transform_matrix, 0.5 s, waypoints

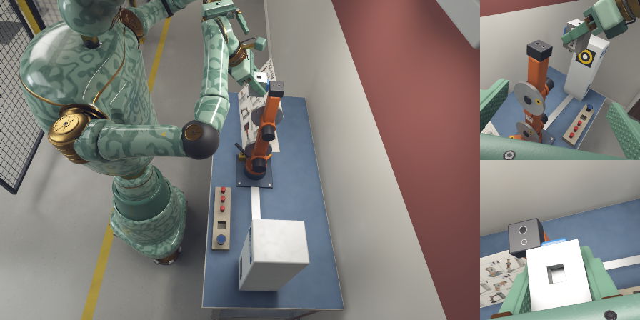R 507 -5 576, 67 0 -75, -1 -100 0, 44. L 405 214 601, 47 -82 -33, -87 -49 -4, 110. Base. Camera 388 -676 1147, 8 56 -82, 100 0 9
right matrix: 0.746 -0.007 0.666 0.507 -0.008 -1.000 -0.002 -0.005 0.666 -0.003 -0.746 0.576; gripper: 0.044
left matrix: 0.133 -0.872 0.471 0.405 -0.309 -0.488 -0.816 0.214 0.942 -0.037 -0.335 0.601; gripper: 0.110
base: 0.000 0.000 0.000

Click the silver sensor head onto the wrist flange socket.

right matrix: 0.741 -0.005 0.671 0.505 0.001 -1.000 -0.009 0.009 0.671 0.007 -0.741 0.598; gripper: 0.024
left matrix: 0.134 -0.872 0.470 0.405 -0.309 -0.488 -0.816 0.214 0.941 -0.036 -0.335 0.601
base: 0.000 0.000 -0.001
